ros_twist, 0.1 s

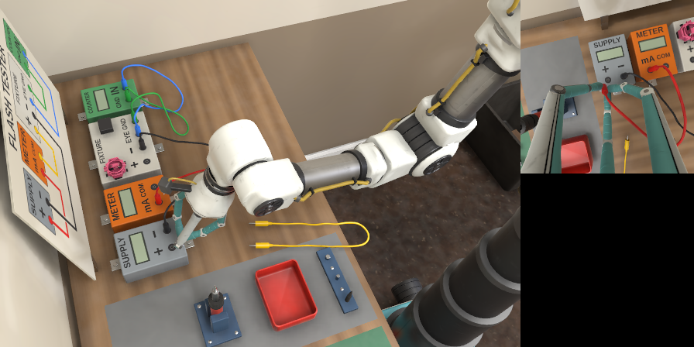R 546 -252 93, 36 -7 -93, -63 -76 -19, 5, tips 0 -16 198, 5 3 197, -4 3 197. Base. Camera 577 194 981, -21 -51 -84, -95 31 5

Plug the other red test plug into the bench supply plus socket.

twist: {linear: {x: 0.032, y: -0.020, z: 0.012}, angular: {x: -0.48, y: 0.75, z: 0.82}}
gripper: {position: 0.006}
thumb: {thumb_x: 0.000, thumb_y: 0.000, thumb_z: 0.000}
index: {index_x: 0.000, index_y: 0.000, index_z: 0.000}
middle: {middle_x: 0.000, middle_y: 0.000, middle_z: 0.000}
cmd_vel: {linear: {x: 0.000, y: 0.000}, angular: {z: 0.00}}
